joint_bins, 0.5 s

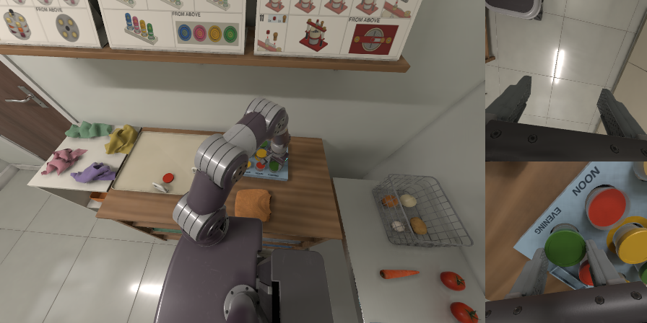R joints 124 39 38 75 -1 22 5, -191 -553 78, -6 -8 -99, 79 -61 0, 55. L joints 43 16 34 99 0 31 -43, 321 432 191, 0 0 -100, 0 100 0, 94. Torso joints 806. Base. Head -86 57. Camera -55 -70 839, 4 -54 -84, -100 -7 0

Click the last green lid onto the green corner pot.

128 136 122 120 129 143 127 120 128 128 128 128 128 128 128 255 128 128 128 128 128 128
